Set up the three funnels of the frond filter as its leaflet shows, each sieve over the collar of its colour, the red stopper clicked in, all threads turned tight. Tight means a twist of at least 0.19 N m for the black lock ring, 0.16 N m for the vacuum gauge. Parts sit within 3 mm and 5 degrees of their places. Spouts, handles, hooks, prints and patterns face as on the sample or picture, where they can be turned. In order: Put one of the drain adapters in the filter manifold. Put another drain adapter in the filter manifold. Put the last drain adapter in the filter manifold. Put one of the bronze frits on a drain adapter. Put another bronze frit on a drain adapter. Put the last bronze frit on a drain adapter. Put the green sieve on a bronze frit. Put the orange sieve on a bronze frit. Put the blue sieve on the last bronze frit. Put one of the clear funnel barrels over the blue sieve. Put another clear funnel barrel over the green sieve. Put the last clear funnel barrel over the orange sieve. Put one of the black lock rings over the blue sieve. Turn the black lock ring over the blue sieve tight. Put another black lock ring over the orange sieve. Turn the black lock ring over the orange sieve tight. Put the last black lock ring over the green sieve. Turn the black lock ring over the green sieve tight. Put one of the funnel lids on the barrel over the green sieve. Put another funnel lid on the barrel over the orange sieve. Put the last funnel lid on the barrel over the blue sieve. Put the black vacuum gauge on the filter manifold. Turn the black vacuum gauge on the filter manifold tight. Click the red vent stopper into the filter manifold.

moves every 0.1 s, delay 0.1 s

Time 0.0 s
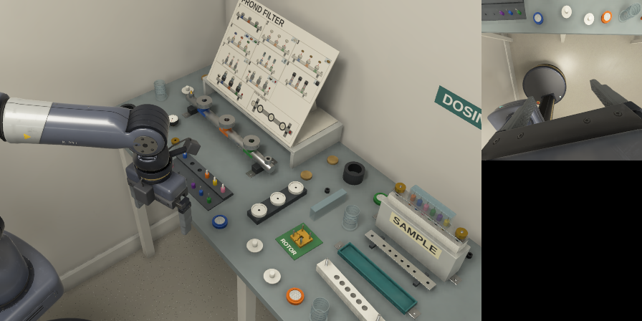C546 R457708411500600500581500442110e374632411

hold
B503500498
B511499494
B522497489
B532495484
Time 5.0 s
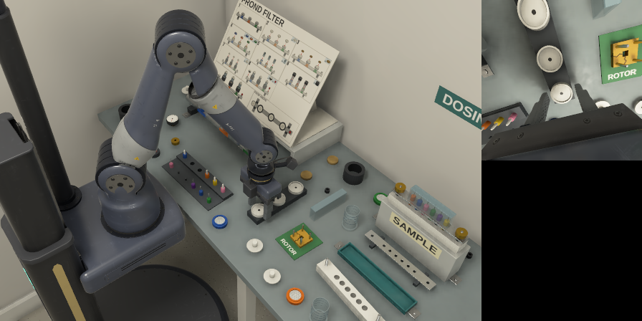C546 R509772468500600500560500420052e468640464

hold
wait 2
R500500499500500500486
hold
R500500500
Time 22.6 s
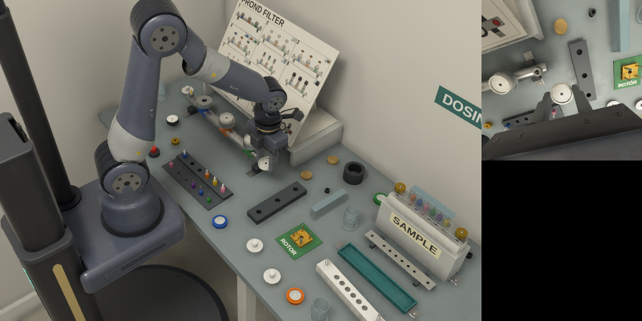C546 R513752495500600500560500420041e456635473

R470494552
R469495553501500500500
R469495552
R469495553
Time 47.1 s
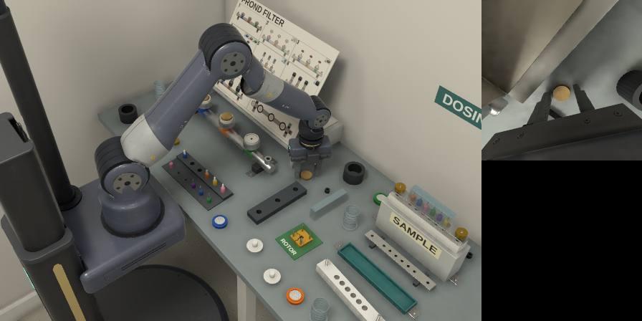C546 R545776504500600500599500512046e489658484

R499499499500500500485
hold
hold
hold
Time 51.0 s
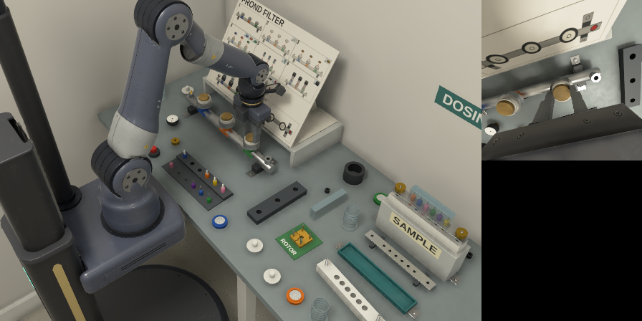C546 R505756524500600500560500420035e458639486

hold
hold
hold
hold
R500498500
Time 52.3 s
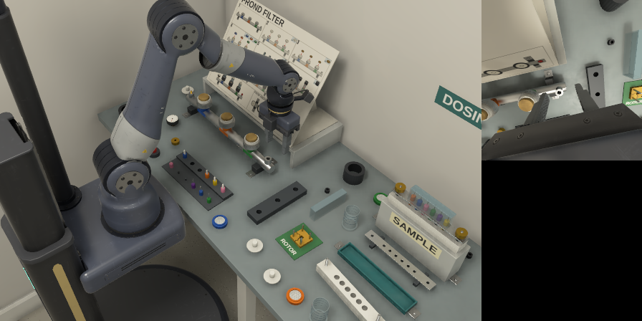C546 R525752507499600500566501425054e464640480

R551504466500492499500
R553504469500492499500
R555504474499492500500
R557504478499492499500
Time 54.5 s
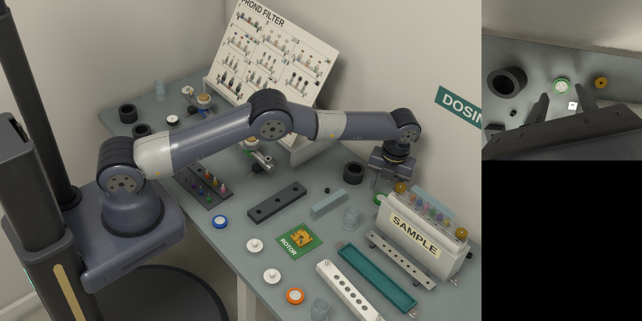C546 R594768480499600500588500453054e512692471

hold
R499506499
R499513499
R499516500
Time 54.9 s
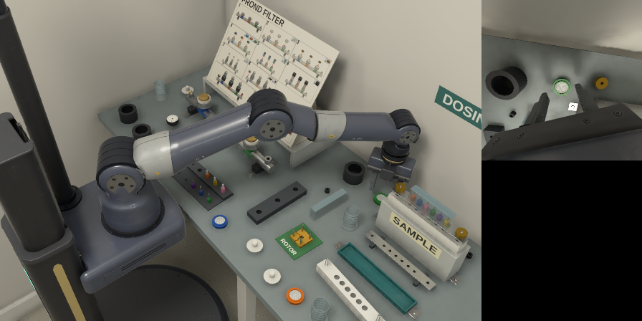C546 R594770480500600500588500453054e512692471

R498515500
R499511500
R499507499
hold
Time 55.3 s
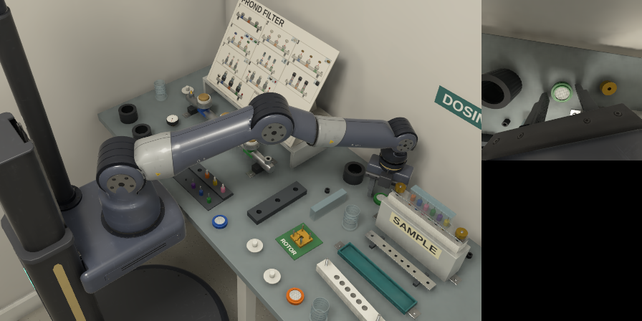C546 R594776480499600500588500453054e513695471

hold
hold
R499499500500500500485
hold
hold
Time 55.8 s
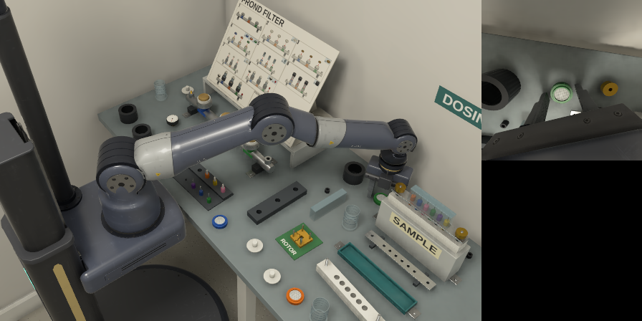C546 R594776480499600500588501453044e513695471

hold
R499495500
R499488500500501499500
R494476501
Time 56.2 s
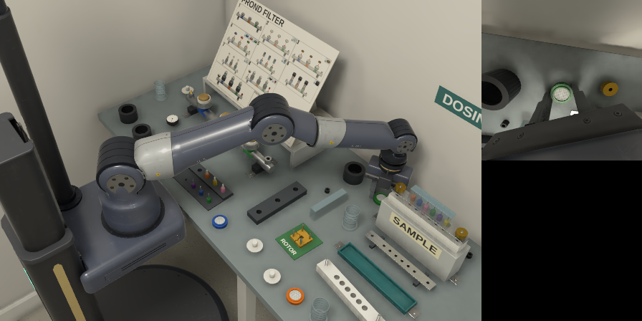C546 R594776480499600500588501453041e513695471

R485463503500503500500
R471459505500504500500
R456465508500505500500
R444473511500506500500
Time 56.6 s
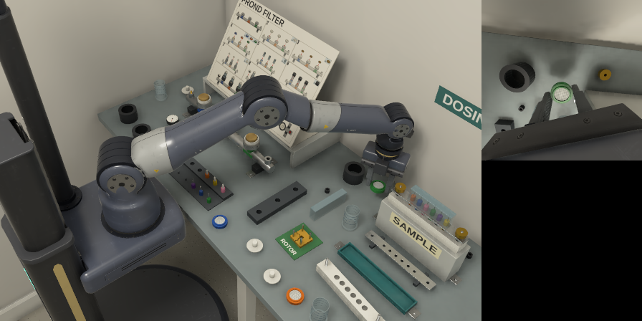C546 R588763482500600500586500449041e507680471

R440483512500506500500
R437488513500507501500
R437491516500508501500
R439492520500508501500
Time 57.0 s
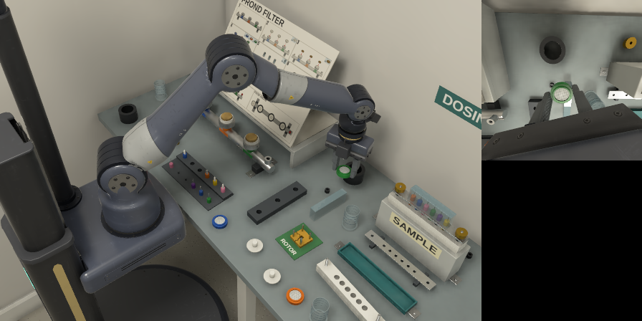C546 R560754488501600500580499440041e485652474

R441492524500508501500
R443492528500508501500
R446492531500508501500
R449492535500508501500
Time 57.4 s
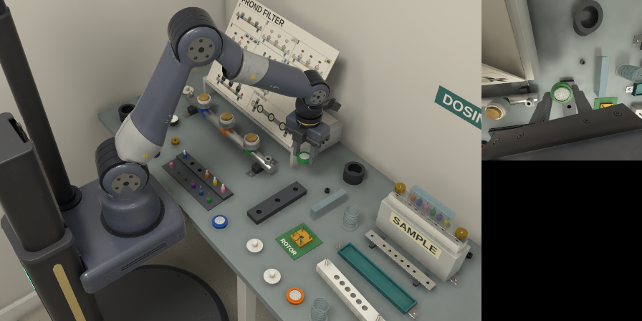C546 R534750500500600500572499430041e468641477

R450493538500507500500
R452495538500506500500
R456497535501506501500
R466501528501505501500
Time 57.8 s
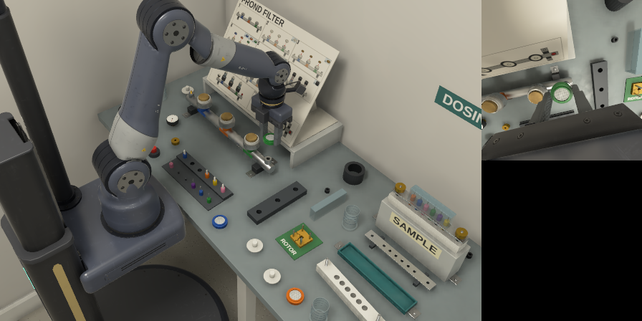C546 R516748515501600499565499424041e458638480

R478505518500504501500
R490505509500503501500
R496503503
hold
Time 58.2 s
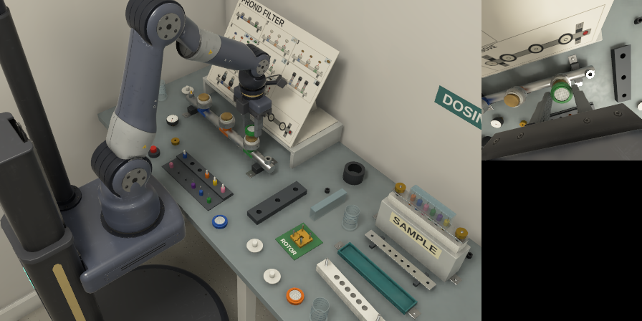C546 R505749523500600499560499420041e454637483

hold
hold
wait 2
R501500499
hold
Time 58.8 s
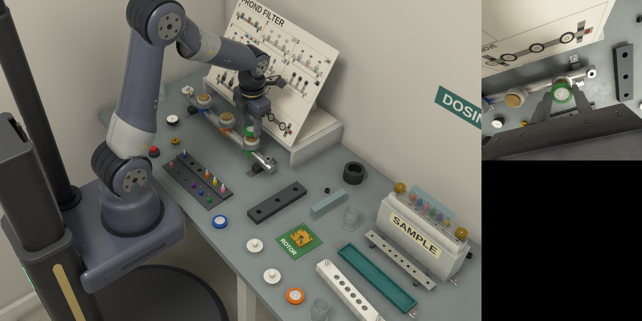C546 R505750524500600500560500420041e454637483

hold
hold
R500505499
R499511499
R499513499
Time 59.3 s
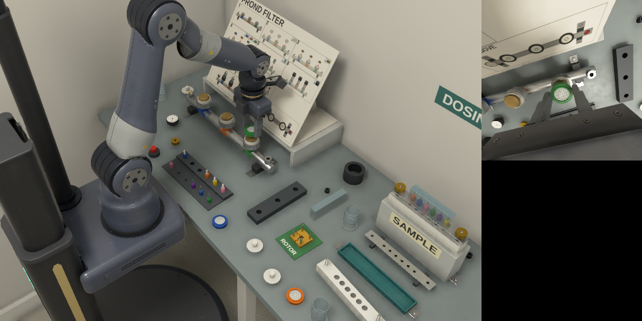C546 R505750523500600500560500420041e455637484

R499510499
R500507499
R500504500
hold
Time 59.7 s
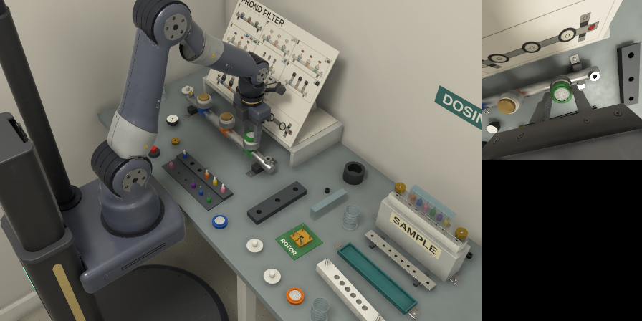C546 R505755523500600500560500420041e457639485

hold
R500500499
hold
R500500499500500500513
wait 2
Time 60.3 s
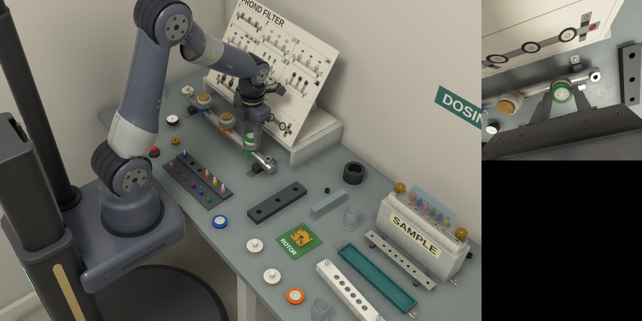C546 R505756523499600500560500420042e458639486

hold
R500498499
R500493499
R500486497
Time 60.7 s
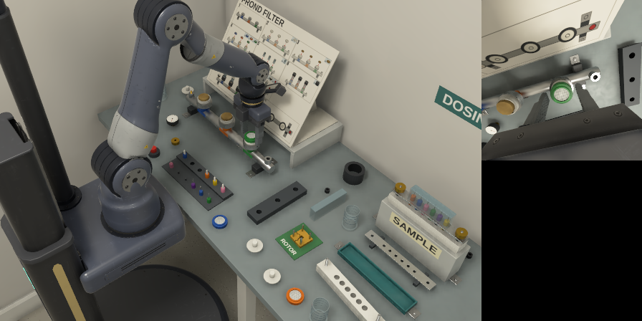C546 R505756523499600500560500420054e458639485

R503481486500501500500
R506481472500503500500
R509487456500505500500
R511494446500505500500
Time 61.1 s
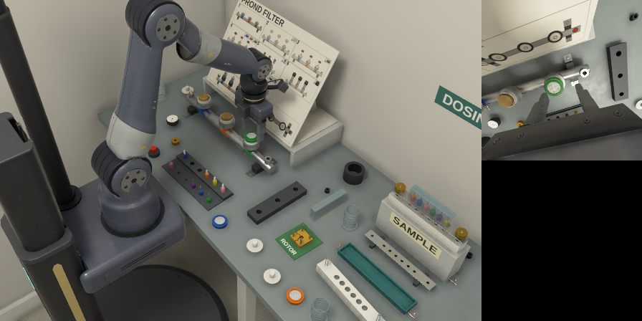C546 R506749517500600500558500419054e454636480

R511500442500506500500
R511503441500507500500
R512505442500508500500
R512506441499509500500
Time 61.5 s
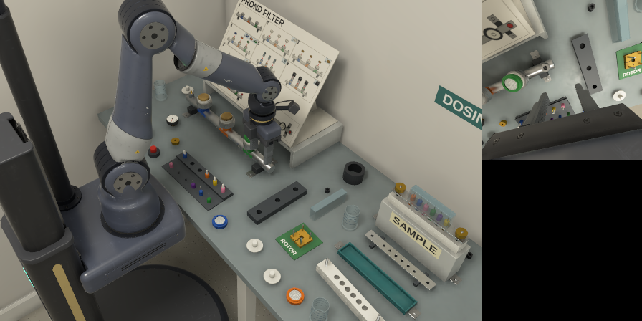C546 R511748493499600501550501414054e452634470

R511506442499509500500
R512506441499509499500
R513506442499510499500
R513506440499510500500
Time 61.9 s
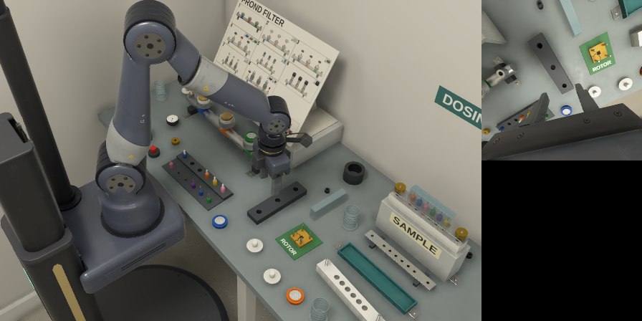C546 R516751464500600501536501407054e456635461

R512506441499510500500
R512507441499510500500
R512508442500509500500
R513509441500509500500
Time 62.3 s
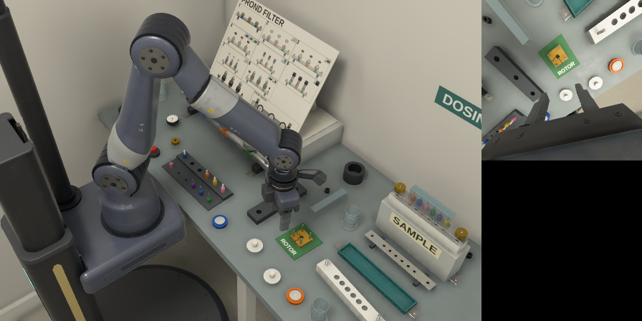C546 R521753439500600501522501403054e462638451

R513512442499508500500
R512516445499507500500
R510521452499507500500
R508525462499507499500
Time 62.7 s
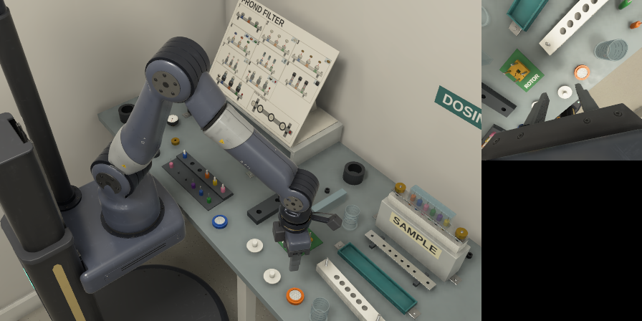C546 R526759414499600501511501401054e471645439

R505523477499505499500
R502517490499504500500
R501509498
hold
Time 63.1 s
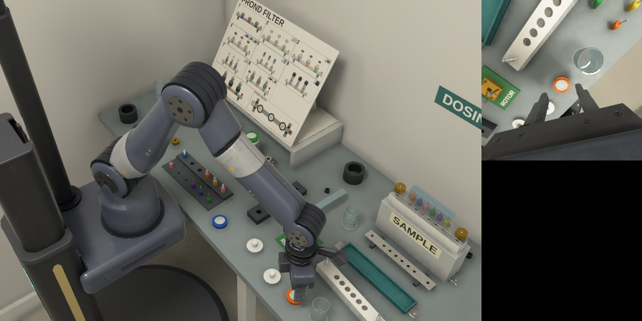C546 R528768406500600500503500400054e476649434

hold
hold
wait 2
R499499501
hold
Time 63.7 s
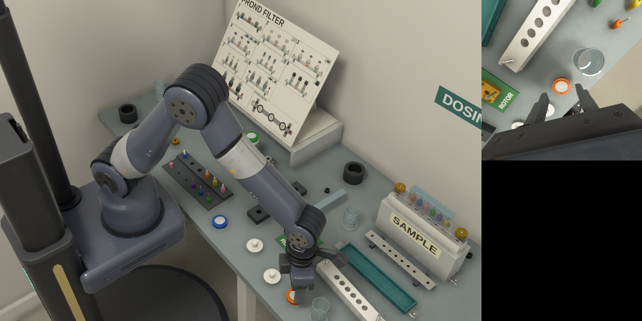C546 R528768406500600500503500400054e476649434

hold
hold
R500506500
R500513500
R500516500
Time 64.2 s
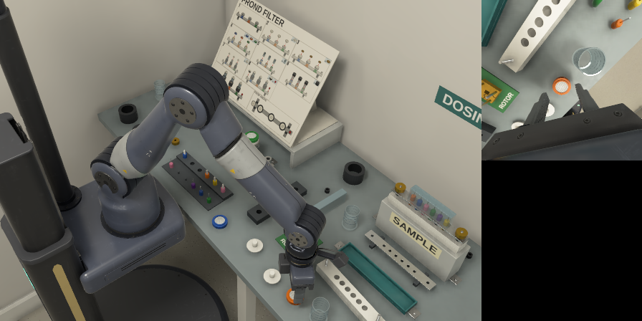C546 R528769406500600500503500400054e477650434

R499516501
R499512501
R499507501
R500503500
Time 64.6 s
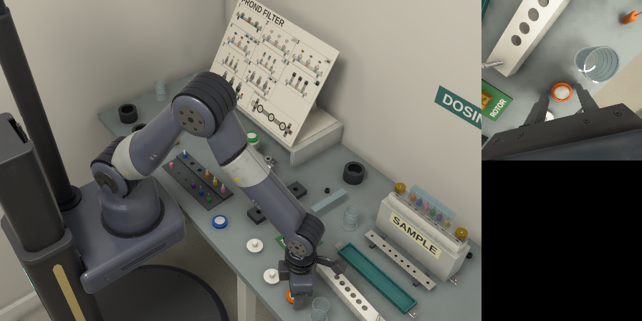C546 R528776406500600500503500400054e480653432

hold
hold
hold
R499499500500500500484
hold
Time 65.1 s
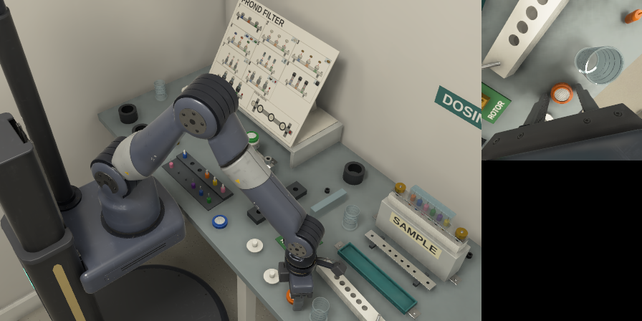C546 R528777406500600500503500400054e480653432

hold
R500500501
R500496501
R500489501
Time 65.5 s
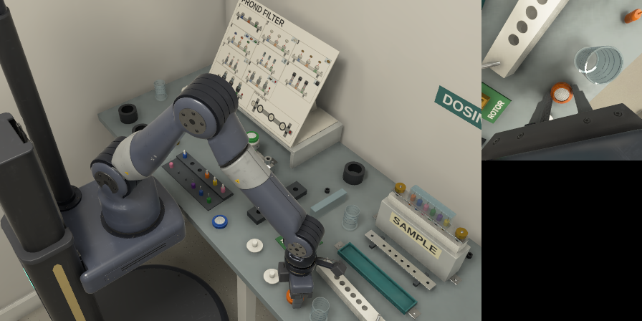C546 R528776406500600500503500400041e480653432

R498477503500499499500
R497464509500498500500
R493458521500496500500
R489459534500495500500
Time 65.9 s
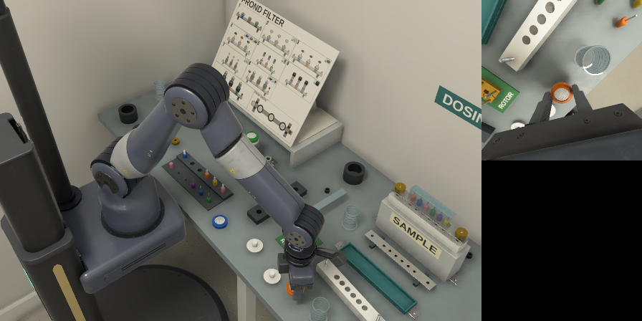C546 R527767408500600500505500400041e475648435

R486466546500495500500
R484477553500495500500
R483486556501494500500
R482492557501494501500
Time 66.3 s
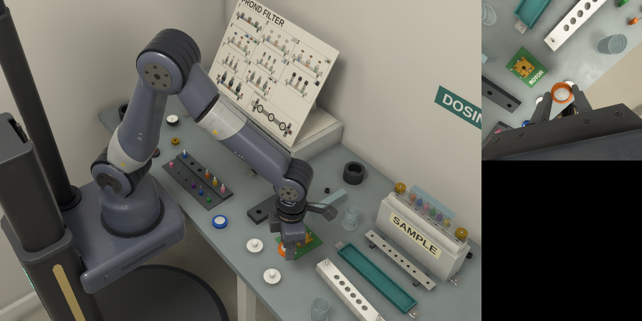C546 R521752429501600499514499401041e460637451

R482495558500493501500
R482497559500493500500
R483498559501493500500
R482498560501492500500
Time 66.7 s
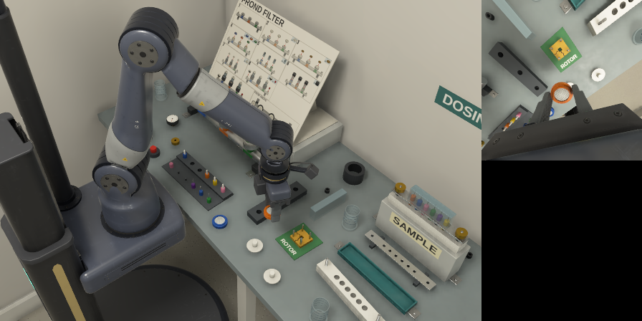C546 R515750451500600499522499403041e453634458

R482498560501491500500
R482497559501492500500
R483497559501492500500
R483498559501492501500
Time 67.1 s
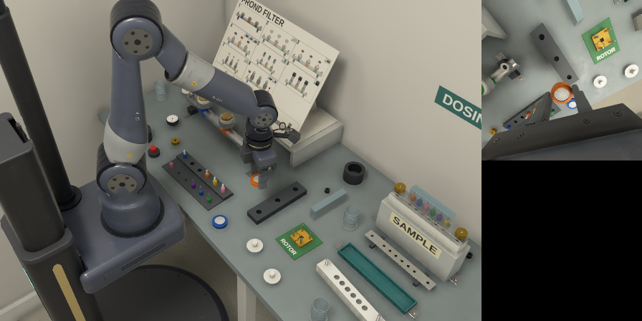C546 R507749477500600499534499406041e447632465

R483498559501492501500
R483498559501492500500
R483498559501493500500
R483498559501493500500
